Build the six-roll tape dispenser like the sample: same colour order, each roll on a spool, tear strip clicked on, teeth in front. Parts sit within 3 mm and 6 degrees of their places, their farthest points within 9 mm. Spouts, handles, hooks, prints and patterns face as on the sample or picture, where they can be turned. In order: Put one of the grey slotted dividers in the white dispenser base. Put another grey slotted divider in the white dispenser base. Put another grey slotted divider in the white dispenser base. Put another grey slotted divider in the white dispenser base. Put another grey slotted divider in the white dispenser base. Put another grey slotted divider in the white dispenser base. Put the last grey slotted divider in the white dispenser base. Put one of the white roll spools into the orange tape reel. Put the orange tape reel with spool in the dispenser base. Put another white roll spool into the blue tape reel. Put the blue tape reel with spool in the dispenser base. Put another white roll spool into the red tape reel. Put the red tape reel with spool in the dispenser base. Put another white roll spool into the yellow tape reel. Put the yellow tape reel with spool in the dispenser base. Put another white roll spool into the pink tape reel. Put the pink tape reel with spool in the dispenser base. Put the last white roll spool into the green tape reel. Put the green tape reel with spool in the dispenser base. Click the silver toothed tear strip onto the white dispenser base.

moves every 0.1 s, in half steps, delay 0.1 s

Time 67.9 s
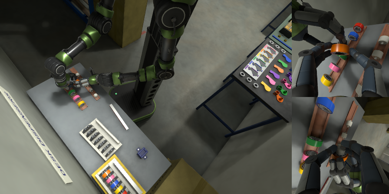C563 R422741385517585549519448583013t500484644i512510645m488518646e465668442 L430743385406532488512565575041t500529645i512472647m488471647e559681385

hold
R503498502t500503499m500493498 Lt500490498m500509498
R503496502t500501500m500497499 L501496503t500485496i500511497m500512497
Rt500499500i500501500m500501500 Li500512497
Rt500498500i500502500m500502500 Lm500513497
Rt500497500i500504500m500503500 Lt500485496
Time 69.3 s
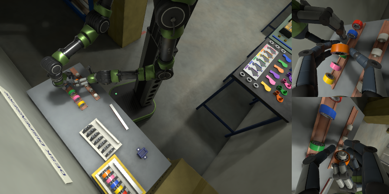C563 R417742385518585549519448583024t500479645i512518646m488522647e462666441 L429742385410541487519566573040t500529645i512472646m488472647e559681384

R497514483 L500496500492500483500
R506510487 L502496501492500483500
R512506493 L502496501494500487500
R512502496 L501498503497500491500
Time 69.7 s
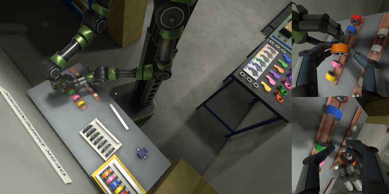C563 R417745382518585549519448583026t500478645i512521646m488522647e459662436 L429742385415550485526567570040t500529645i512472646m488472647e556681384

R511500498 L501500503497500493500
hold
R503498502 L502498501
R491498506 L511500495
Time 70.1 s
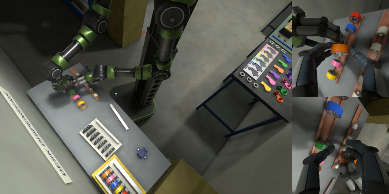C563 R418745382517585549519448583026t500478645i512521646m488522647e460662436 L429742385417553484529567569040t500529645i512472646m488472647e555681383

R481500514 L522500486500502500500
R482506527491504503500 L532500456503506499500
R493514539481510507500 L537498426507510497500
R512520554471514512500 L539494398509512497500
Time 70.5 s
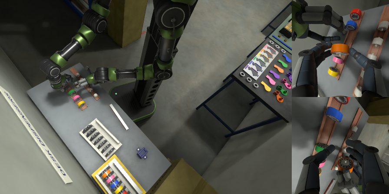C563 R415746384517587546521451584026t500478645i512521646m488522647e459663437 L433743380417553486531566569040t500529645i512472646m488472647e557681384

R529524560466518516500 L542494386511514495500
R539526564462520518500 L545494378511514495500
R542526564462522518500 L546494377511516495500
R543526562462522521500 L545494374509516494500
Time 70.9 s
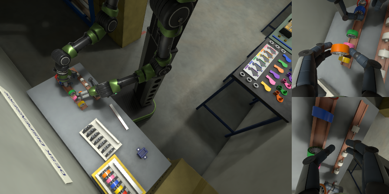C563 R420750393513596526534471590026t500478645i512521646m488522647e472676457 L440742360417556497539560570040t500529645i512472646m488472647e554681391

R541526561464520522500 L545494371510516492500
R538524552471518519500 L545496371510516492500
R528518540476514515500 L545496371510516492500
R518510524 L544496373508516491500
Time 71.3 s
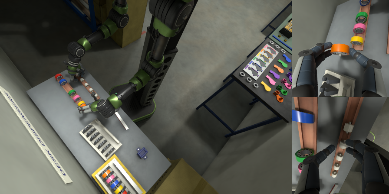C563 R426755403503600505547495588026t500478645i512521646m488522647e488682477 L448741338419559509548554569040t500529645i512472646m488472647e542683386

R508504513494504506500 L543494375509516489500
L540494385509514489500
R502500501 L536496399508512491500
L526502428504508493500
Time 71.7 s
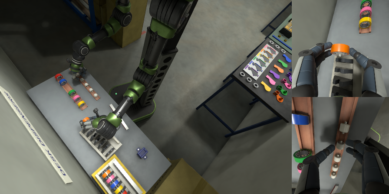C563 R427756404500600500549500587026t500478645i512521646m488522647e493683483 L455741317424561520557548567040t500529645i512472646m488472647e531681370

L516506458503506495500
L509512482
L503514495502500497500
L502512501
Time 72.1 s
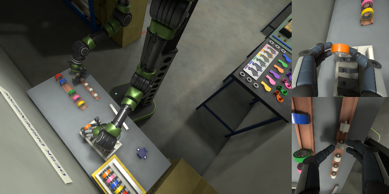C563 R428756404499600500549500587026t500478645i512521646m488522647e493683483 L458742310426563525560545566040t500529645i512472646m488472647e527679359

hold
hold
L502498501498500499500
hold
hold
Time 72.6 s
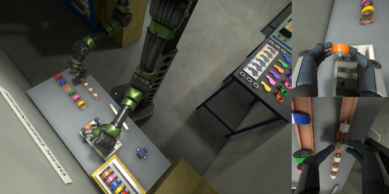C563 R427756404500600500549500587026t500478645i512521646m488522647e493683483 L458744309427563525560544567040t500529645i512472646m488472647e526679358

L501498503
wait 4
R501500503
R501502503
hold
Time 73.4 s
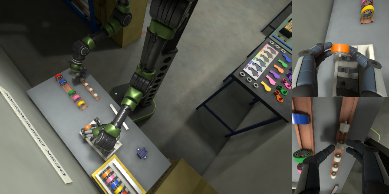C563 R427756404500600500549500587026t500478645i512521646m488522647e493683483 L458744309427564524560544567040t500529645i512472646m488472647e526679359

hold
hold
R499506504 L502500504502504501500
R498512506498500499500 L503504507502506501500
R497520505 L504508505
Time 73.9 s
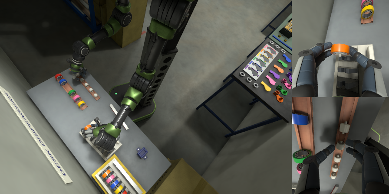C563 R427756405500600500549500587026t500478645i512521646m488522647e493683483 L458744310427563525561544566040t500529645i512472646m488472647e526679358

R497524505 L502512504501502498500
R499524504 L499518502505500496500
R501520503 L499522502508500491500
R502512501 L500528500512500489500
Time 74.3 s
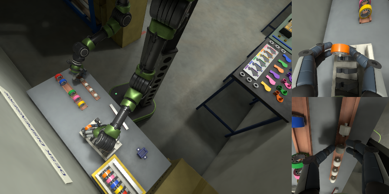C563 R427760405500600500549500587026t500478645i512521646m488522647e492683482 L458746310428563527562542566040t500529645i512472646m488472647e525678357

R502506501 L500530500513500487500
L500526500
L501520503
L502510504501500498500
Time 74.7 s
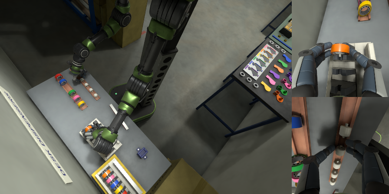C563 R427762405500600500549500587026t500478645i512521646m488522647e492683482 L458751310432566532565533569040t500529645i512472646m488472647e522675350

L502504504
hold
hold
hold
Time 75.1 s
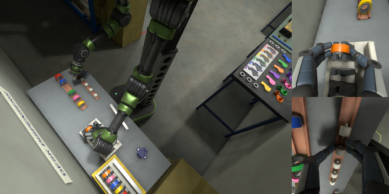C563 R427762405500600500549500587026t500478645i512521646m488522647e492683482 L458753310432566533565532569040t500529645i512472646m488472647e521675349

R501500503t500505500i500495500m500495500 L501496503t500492498i500506499m500507498
R501502503 L501494503t500499500i500501500m500501500
Rt500505500m500495500 L505484503496500502500t500502500i500498500m500498500
R501500503t500500501i500495500m500498500 L508474506494500506500t500503500i500497500m500497500
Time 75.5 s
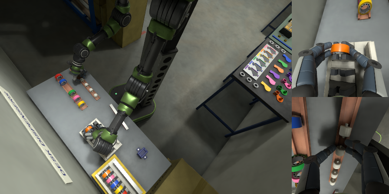C563 R427762405500600500549500587020t500481645i512518647m488519647e492683482 L458753310432566533565532569041t500530645i512471647m488471647e521675349

Rt500502499i500499499m500498499 L511460512489500509500t500503500i500496500m500496500
Rt500505498i500498499m500495498 L506452521484500513500t500505500i500495500m500495500
Rt500509496i500496498m500493497 L486462546488502511500
R501498503 L462478571i500497500
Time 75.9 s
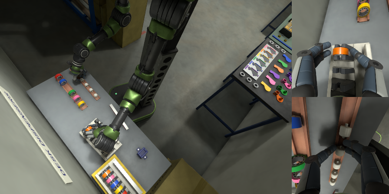C563 R427762405500600500549500587017t500482645i512515646m488518647e492683482 L459747311429565529563539567049t500534645i512468647m488467647e525678357

R501490503m500492498 L441492593
R501480503 L432498602503502499500
R499466504t500505499 L429500607504502498500
R496454509497498501500m500490497 L431500608
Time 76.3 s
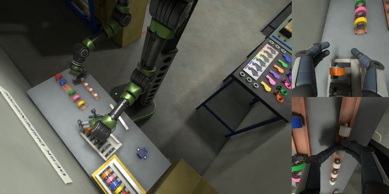C563 R427761405500600500549500587014t500484644i512511645m488519647e492683482 L450745325428564528563542565054t500536645i512465647m488465647e528681367

R484436523493494503500 L431500608504502498500
R469422539492490504500 L431502610
R450418558494486501500 L430502609503502499500
R433422568501486498500 L430504609502502497500
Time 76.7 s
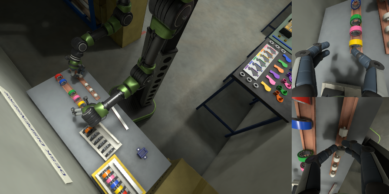C563 R424751408499600497547503588014t500484645i512511644m488519647e495683485 L438745343430565530565540565054t500536645i512465647m488465647e527681372

R417430570512484493500 L429504607
R410438560521484490500 L429504607504502498500
R407448534531486487500 L429506607
R414456503536488486500 L429506607504502498500
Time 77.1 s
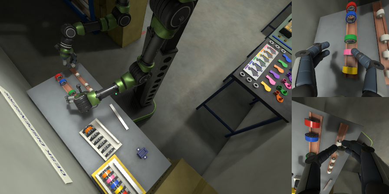C563 R411739420502600501538498592014t500484645i512511644m488519647e490683481 L425746363431566531566538565054t500536645i512465647m488465647e525681375

R433466467542490484500 L430508605
R455476441542490484500 L431510603504502498500
R478484425543490486500 L437516598
R493490423542490487500 L444520588503502499500
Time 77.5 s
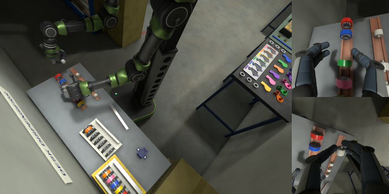C563 R398733418511596524530474592014t500484645i512511644m488519647e470678468 L413748381433566533567536565054t500536645i512465647m488465647e518680376

R501494433535492490500 L458520566
R504496450527494492500 L473514544501502498500
R504496472517496497500 L489508524
hold
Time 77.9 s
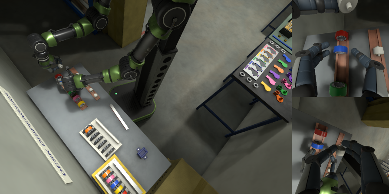C563 R397732406515587546523451584014t500484645i512511644m488519647e458670452 L404751394434566534568535565054t500536645i512465647m488465647e510678378

R504498498
hold
hold
L500498500
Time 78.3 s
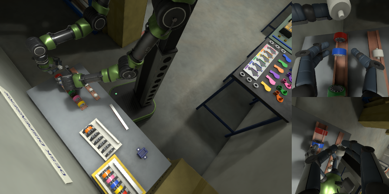C563 R397731404515586549522448583014t500484645i512511644m488519647e457668450 L404752395434567535568534565054t500536645i512465647m488465647e508678378

hold
hold
Rt500506498i500499500m500489496
L502500501
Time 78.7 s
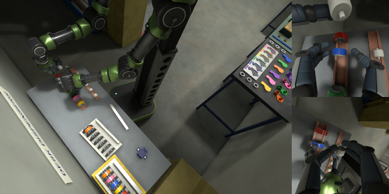C563 R397731404515586549522449583014t500484645i512511644m488519647e457668450 L403752395434567535568534565054t500536645i512465647m488465647e508677378

L498508499
L495518497
L490528493
L491534492
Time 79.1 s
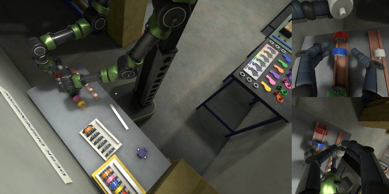C563 R397731404515586549522449583013t500484645i512510644m488518647e457668450 L403753395434567535568534565054t500536645i512465647m488465647e507677378

L491534492
L493528493
L495516497
hold
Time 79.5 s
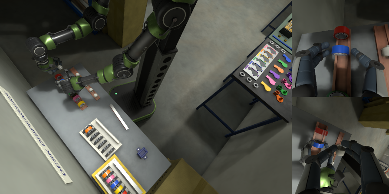C563 R397731404515586549522449583013t500484645i512510644m488518647e457668450 L401759393434567535568534565054t500536645i512465647m488465647e501674376

hold
hold
L504500501t500496500i500504500m500504500
Lt500495500i500505500m500505500
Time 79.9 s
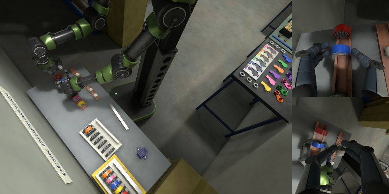C563 R397731404515586549522449583013t500484645i512510644m488518647e457668450 L401760393434567535568534565054t500536645i512465647m488465647e500674376

Li500505500m500505500
L502500501t500495500i500505500m500505500
Lt500496500i500505500m500505500
L502496501t500501500i500505500m500505500
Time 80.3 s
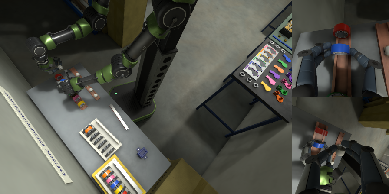C563 R397731404515586549522449583013t500484645i512510644m488518647e457668450 L401761393434567535568534565043t500531645i512470647m488471647e500674376

L502488501t500499500i500501500m500501500
L504480501501500503500t500494499i500503499m500503499
R509502494 L519472496500494507500t500490498i500504499m500504499
R519506486 L540472491497486515500t500490497i500506498m500506498
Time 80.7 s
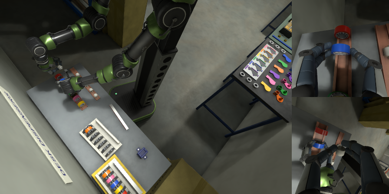C563 R397731404515586549522449583013t500484645i512510644m488518647e457668450 L401759393433566535568534565042t500531645i512472647m488472647e501674376

R539514471 L562472486496478521500t500491498i500507498m500507498
R558520457 L574472482494472527500m500508498
R572526442 L583470481494470530500
R577530436 L584472479493468532500
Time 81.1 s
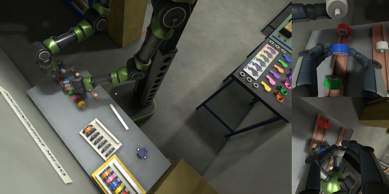C563 R404734399515586549522448583013t500484645i512510644m488518647e459668448 L411754390422558523554544572041t500530645i512472646m488472646e520681379

R570528441 L583472481491468532500
R560524456 L581474479487468530500
R548516472 L580474481486470529500
R534512484 L576474483487470527500
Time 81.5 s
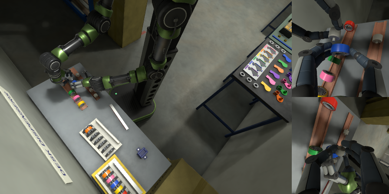C563 R416739389515586549522448583013t500484645i512510644m488518647e463668444 L425749385410544504531556577041t500530645i512472646m488472646e546683384

R522506493 L550474493488476521500
L518476502492482516500
L490480508
L478486512497496505500
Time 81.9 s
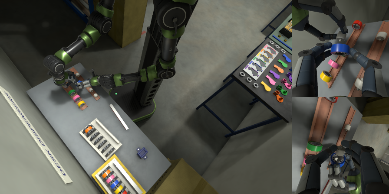C563 R419740387515586549522449583013t500484645i512510644m488518647e465668443 L432744384406532489513564576041t500530645i512472646m488472646e561680386

L482492509
hold
Rt500505499m500489496
hold
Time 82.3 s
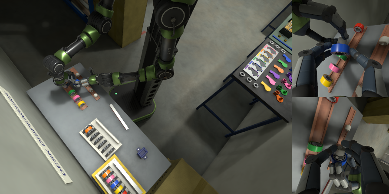C563 R419741387515586549522449583013t500484645i512510644m488518647e465668443 L429743385406531488511565576041t500530645i512472646m488472646e559681385

hold
hold
L501498503
hold
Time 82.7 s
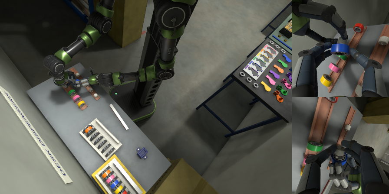C563 R419740387515586549522449583014t500483645i512510644m488518646e465668443 L429743385406531488511565576041t500530645i512472646m488472646e559681385

hold
hold
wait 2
R504500501498500496500
R508500498499498494500
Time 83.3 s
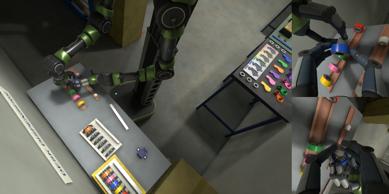C563 R419740387515586549522449583014t500483645i512510644m488518646e465668443 L429743385406531488511565576041t500530645i512472646m488472646e559681385

R512500496499498494500
R515502496
R517502497
R517502497
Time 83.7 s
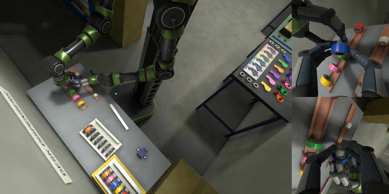C563 R421741386517586549520449583014t500483645i512510644m488518646e464668443 L429743385406531488511565576041t500530645i512472646m488472646e559681385

hold
R507500500
hold
hold
